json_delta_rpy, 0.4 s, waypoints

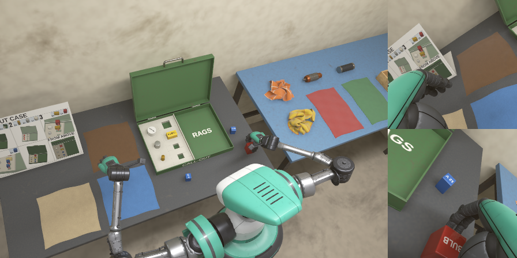R 381 -377 51, 0 1 -100, 97 -24 0, 45, tips 15 16 125, 24 77 126, 6 75 125, -10 40 66, -22 38 59. L 481 363 284, 0 -1 -100, -100 0 0, 96, tips 15 12 123, 21 -106 124, 4 -106 125, -13 -107 122, -28 -104 102. Base. Camera -151 549 1637, 41 -37 -83, -53 -84 12

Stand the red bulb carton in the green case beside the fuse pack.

{"right": {"rotation": {"roll": 0.0, "pitch": -0.1, "yaw": 0.5}, "grip": 0.27, "thumb": {"thumb_x": 0.0, "thumb_y": 3.7, "thumb_z": -0.8}, "index": {"index_x": 0.1, "index_y": -6.4, "index_z": -0.9}, "middle": {"middle_x": 0.0, "middle_y": -3.9, "middle_z": -0.7}, "ring": {"ring_x": 0.6, "ring_y": 0.2, "ring_z": -0.6}, "little": {"little_x": 0.2, "little_y": 0.0, "little_z": 0.0}}, "left": {"rotation": {"roll": 0.6, "pitch": 0.0, "yaw": 0.0}}, "base": {"forward": -0.2, "left": 0.0, "turn_left": 0.0}}
